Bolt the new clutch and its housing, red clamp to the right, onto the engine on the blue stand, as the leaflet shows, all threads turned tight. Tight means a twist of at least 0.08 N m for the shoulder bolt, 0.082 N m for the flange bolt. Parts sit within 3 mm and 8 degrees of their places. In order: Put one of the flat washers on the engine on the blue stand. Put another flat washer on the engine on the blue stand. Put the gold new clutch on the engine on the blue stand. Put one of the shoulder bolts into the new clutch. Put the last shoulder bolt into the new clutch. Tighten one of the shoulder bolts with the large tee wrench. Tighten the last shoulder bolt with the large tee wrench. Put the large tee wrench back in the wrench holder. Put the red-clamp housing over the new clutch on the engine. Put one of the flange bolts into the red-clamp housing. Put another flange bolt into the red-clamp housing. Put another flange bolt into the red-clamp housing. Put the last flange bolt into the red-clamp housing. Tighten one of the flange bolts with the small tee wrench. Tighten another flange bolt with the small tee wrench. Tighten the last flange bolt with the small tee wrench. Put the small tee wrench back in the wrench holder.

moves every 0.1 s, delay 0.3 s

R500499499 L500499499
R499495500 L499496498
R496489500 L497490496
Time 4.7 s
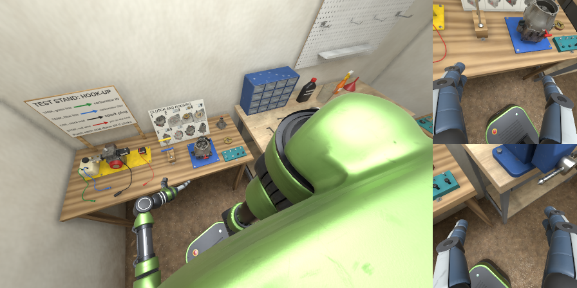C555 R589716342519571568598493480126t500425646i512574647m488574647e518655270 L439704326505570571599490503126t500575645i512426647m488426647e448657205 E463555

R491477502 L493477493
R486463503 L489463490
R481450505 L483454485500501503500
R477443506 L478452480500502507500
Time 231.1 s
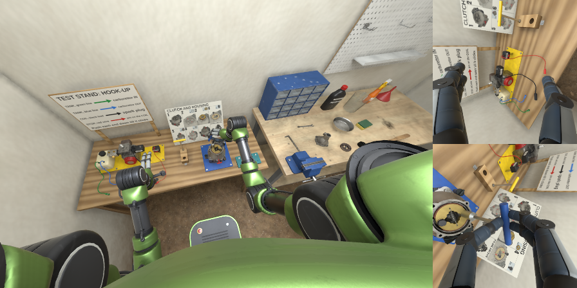C558 R490682378429559538448419527007t500489644i512513646m488513647e543652283 L416671323479564574518577438126t500575645i512426647m488426647e447654216 E488558

R493501504500571501500
R494501505500571500500
R495500506500571500500
R496500507500570500500
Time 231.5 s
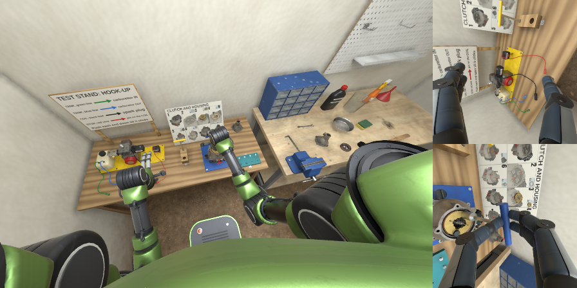C558 R488682380479559578485419557007t500489644i512513646m488513647e541654274 L416671323479564573518576438126t500575645i512426647m488426647e447654217 E488558

R498500507500566501500t500518491i500483492m500482492
R500500505500550501500t500506498i500494498m500493498
R501499501499531501500t500499500i500501500m500501500
R501499499499514501500t500498500i500502500m500502500
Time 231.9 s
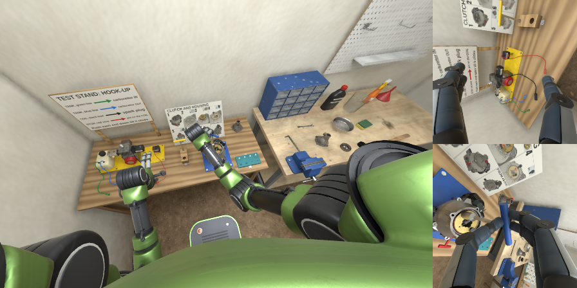C558 R488682383543558569531419549007t500489644i512513646m488514647e527649285 L416671323479564573518576438126t500575645i512426647m488426647e447654216 E488558

R502499498t500497500i500503500m500502500
Rt500496500i500504500m500503500
Rt500494500i500504500m500503499
R498495498i500502500
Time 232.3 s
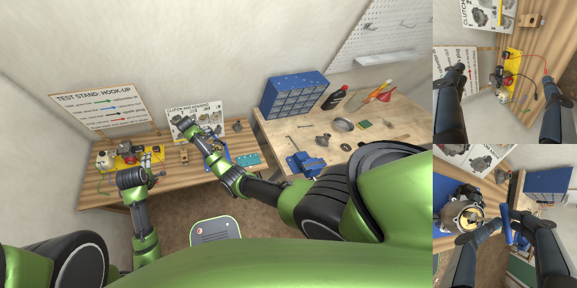C558 R489682383565559548547419536012t500487645i512515647m488517647e517641296 L416671323479564573518576438126t500575645i512426647m488426647e447654215 E488558

R495490496500499500500t500497501m500501500
R494482493501493500500t500498501
R496477491501485500500
R500479489500470500500
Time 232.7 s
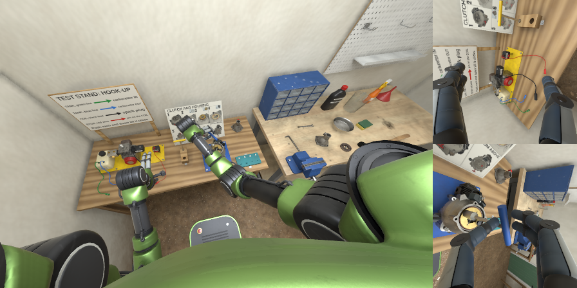C558 R488681382565559548548419535021t500481645i512519647m488519646e517641296 L416671323479564574518576438126t500575645i512426647m488426647e447654216 E488558

R504484488500456500500
R509491487500443500500
R512495487501436500500
R514498489501432499500
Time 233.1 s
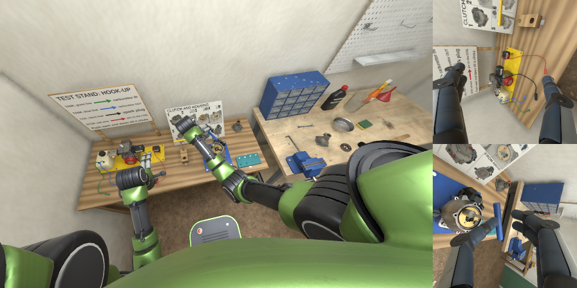C558 R487674380547559565535420548022t500480646i512519647m488520647e523646288 L416671323479564574518576438126t500575645i512426647m488426647e448654215 E488558

R514499491501430499500
R515500495501430499500
R515499497501430500500
R515499500501429500500
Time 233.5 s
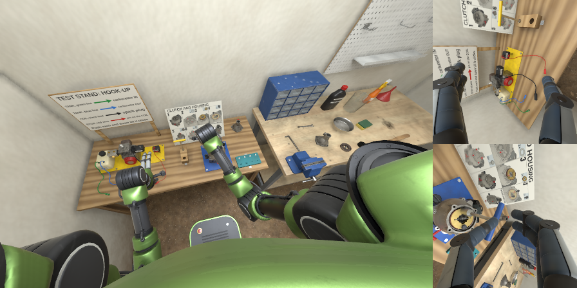C558 R489673377497559580498419559022t500480646i512519647m488519647e535653277 L416671323479564574518577438126t500575645i512426647m488426647e447654216 E488558

R514499503501429500500
R514499506501429500500
R512499509500429500500
R510498511500430500500
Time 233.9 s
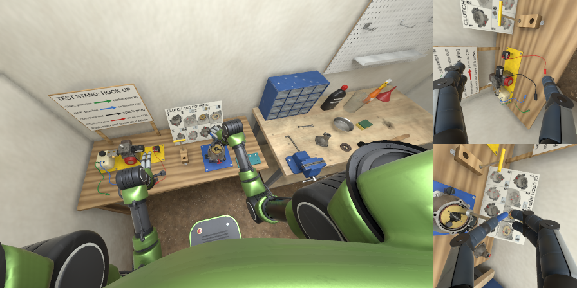C558 R493673377433559546452419534022t500480646i512519647m488519647e544654278 L416671323479564574518576438126t500575645i512426647m488426647e447654216 E488558

R508498512500432500500
R505498510501441500500
R503498507501454500500
R501498502501472499500
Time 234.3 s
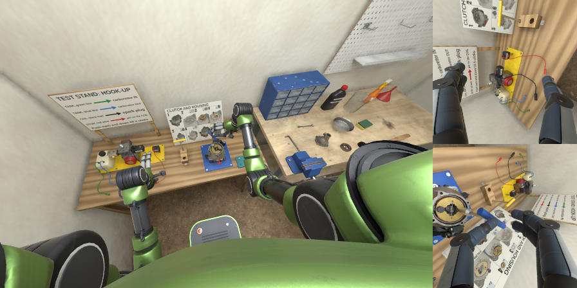C558 R495673379421558483443419488022t500480646i512519647m488519647e542644302 L416671323479564573518576438126t500575645i512426647m488426647e447654216 E488558

hold
hold
hold
hold
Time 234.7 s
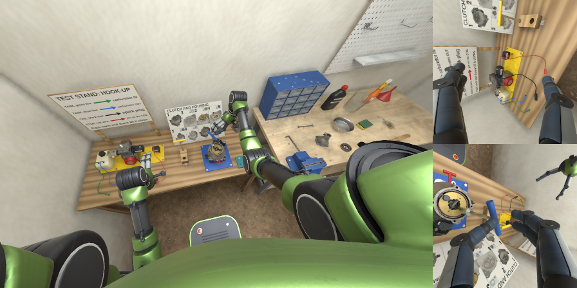C558 R497673380434558453453419466022t500480646i512519647m488519647e540636314 L416671323479564573518576438126t500575645i512426647m488426647e447654215 E488558

hold
R500507501500498500500
R499514501500495500500
R498519499500494500500
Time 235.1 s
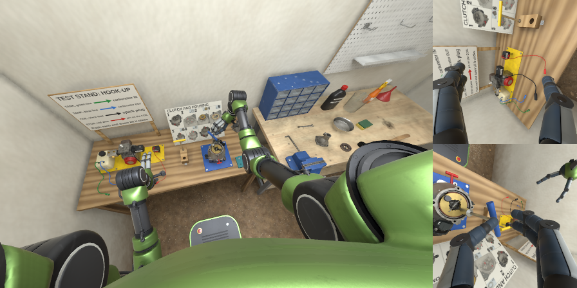C558 R497673380435559452453419465022t500480646i512519647m488519647e539635316 L416671323479564574518577438126t500575645i512426647m488426647e447654216 E488558

R496520497500494500500t500504500i500496500m500495500
R495517495t500505500i500495500m500494500
R495512494t500505500i500495500m500494500
R497506495t500505500i500495500m500494500
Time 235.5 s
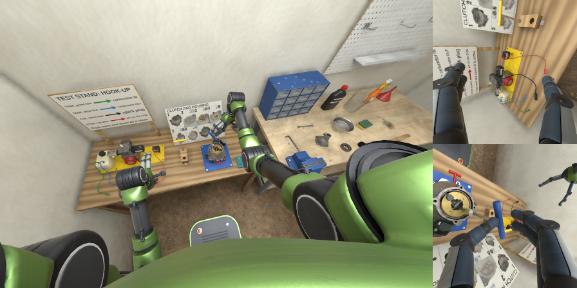C558 R496678380438559448455419462021t500481646i512518647m488519647e538634317 L416671323479564573518576438126t500575645i512426647m488426647e447654215 E488558

Rt500505500i500495500m500494500
Rt500504498i500496499m500495498
R500501498500502500500t500514493i500488495m500487494
R499501497500514500500t500523486i500480490m500479489
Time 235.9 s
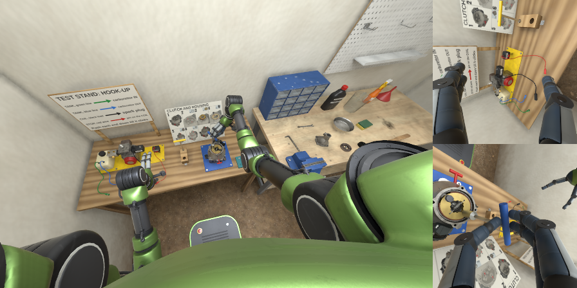C558 R495682379439559447456419461011t500486646i512514647m488514648e538634317 L416671323479564574518576438126t500575645i512426647m488426647e447654215 E488558

R499501495500529500500t500526485i500478489m500477488
R497501492500547500500t500524486
R496501490500559500500
R494501490500567500500t500523487
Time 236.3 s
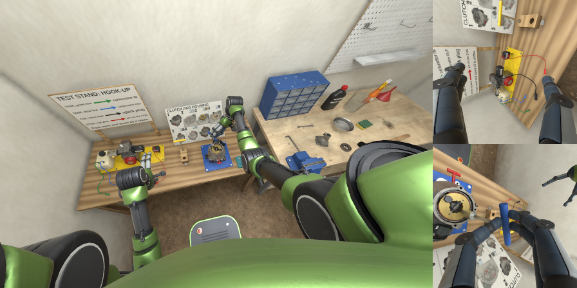C558 R494682379435559452453419465008t500488644i512513646m488513647e538635315 L416671323479564573518576438126t500575645i512426647m488426647e447654215 E488558

R493501491500570500500
R491501494500571501500
R490501496499571501500
R490501498499572501500
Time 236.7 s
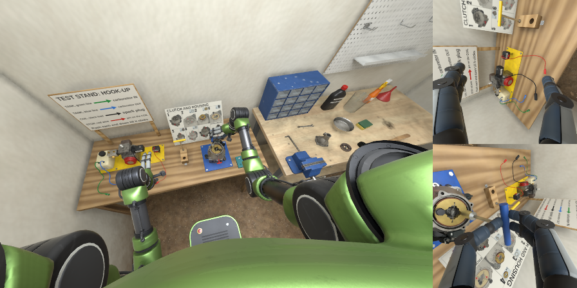C558 R492682378420559512441419508007t500489644i512513646m488513647e543650290 L416671323479564574518577438126t500575645i512426647m488426647e447654216 E488558

R491500500500572500500
R492500502500572500500
R493500504500571500500
R494500506500571501500
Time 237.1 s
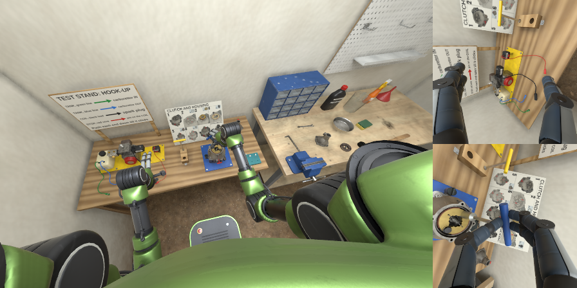C558 R489682379448559562462419545007t500489644i512513646m488513647e543654276 L416671323479564573518576438126t500575645i512426647m488426647e447654216 E488558

R495500507500571500500
R496500507500571500500
R498500507500567500500t500517491i500483492m500482492
R499500505500551500500t500506498i500494498m500494498
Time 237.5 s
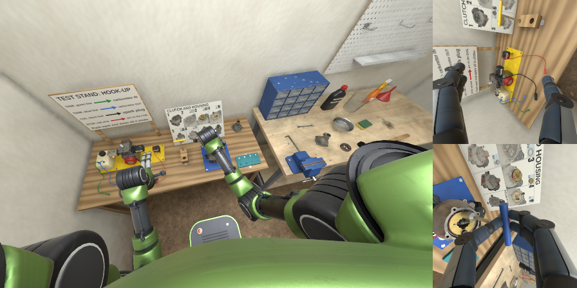C558 R488682381510559580508419559007t500489644i512513646m488513647e536653278 L416671323479564573518576438126t500575645i512426647m488426647e447654216 E488558

R501499502500533500500t500499500i500501500m500501500
Rt500498500i500502500m500502500
R502499499500506501500t500497500i500503500m500502500
Rt500496500i500503500m500502500
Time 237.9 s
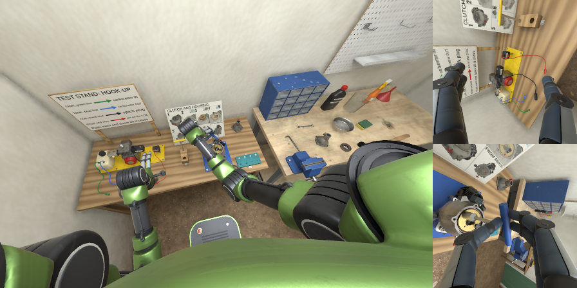C558 R489682383561559554544419539009t500488644i512514646m488514647e520644293 L416671323479564573518576438126t500575645i512426647m488426647e448654216 E488558

R501498499m500502500
R498495497i500502500m500502500
R495491495500499500500
R494483493500493500500
